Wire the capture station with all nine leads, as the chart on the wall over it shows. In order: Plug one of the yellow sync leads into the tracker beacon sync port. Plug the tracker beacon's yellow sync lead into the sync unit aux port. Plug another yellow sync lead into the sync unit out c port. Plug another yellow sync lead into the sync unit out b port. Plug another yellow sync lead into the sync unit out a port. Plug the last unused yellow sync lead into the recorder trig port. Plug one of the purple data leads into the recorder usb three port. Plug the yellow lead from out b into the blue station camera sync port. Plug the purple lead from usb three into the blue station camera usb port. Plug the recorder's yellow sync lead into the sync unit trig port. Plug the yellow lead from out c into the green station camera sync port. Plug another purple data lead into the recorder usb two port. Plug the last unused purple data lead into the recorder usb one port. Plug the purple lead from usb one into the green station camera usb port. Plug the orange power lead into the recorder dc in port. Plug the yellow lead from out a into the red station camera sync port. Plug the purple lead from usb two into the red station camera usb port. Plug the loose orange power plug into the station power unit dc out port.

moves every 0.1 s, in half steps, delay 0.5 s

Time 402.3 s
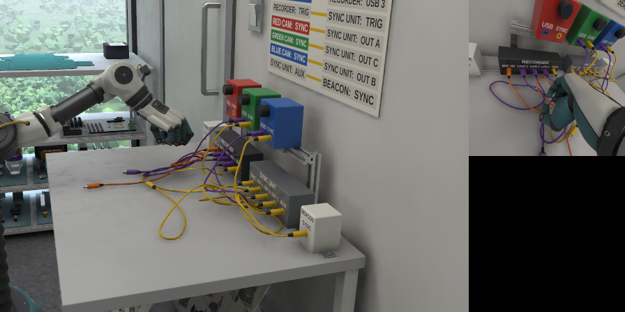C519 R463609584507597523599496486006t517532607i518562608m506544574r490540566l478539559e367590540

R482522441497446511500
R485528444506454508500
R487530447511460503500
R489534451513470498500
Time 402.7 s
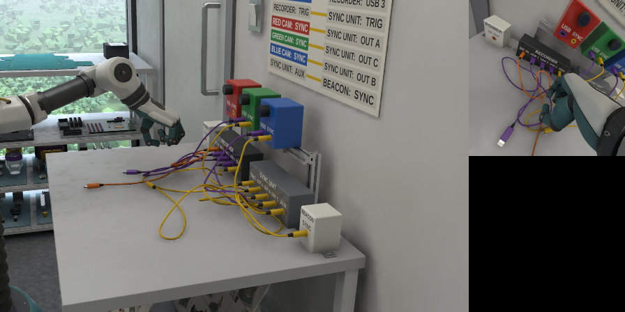C519 R458607573496600508595501531006t517532607i518562608m506544574r490540566l478539559e368571520

R491534458511480497500
R492526470508488497500
R494518478506494497500
R495506487
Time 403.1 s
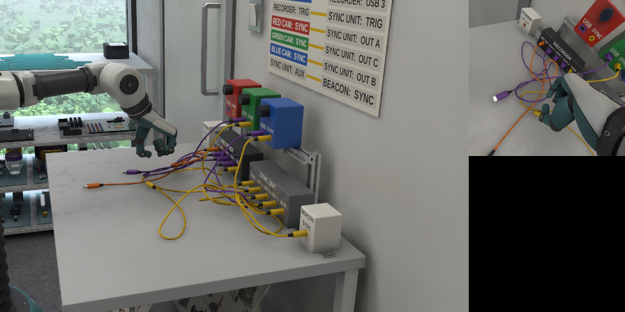C519 R455612561488599504578507562006t517532607i518562608m506544574r490540566l478539559e368557513

R496500496
hold
hold
hold
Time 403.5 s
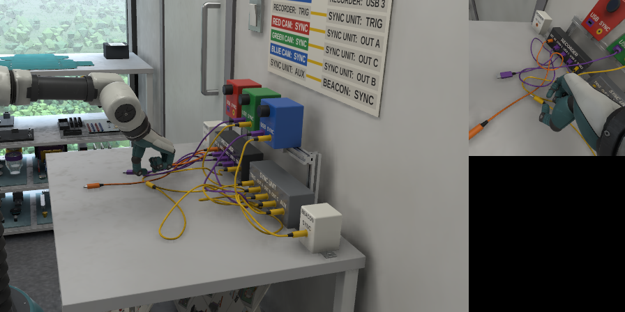C519 R454619554489599510569500572006t517532607i518562608m506544574r490540566l478539559e367554511

R496496502
hold
R496496502
hold
R496496502
hold
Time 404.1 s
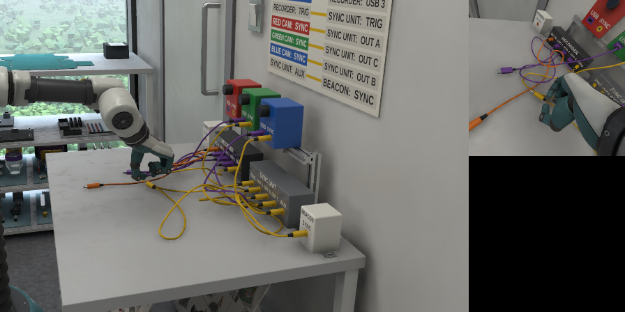C519 R454619552490599510569500572006t517532607i518562608m506544574r490540566l478539559e367554511

hold
R493484504500492500500
R487472507501482501500
R483460509503474503500
R480460509503470503500
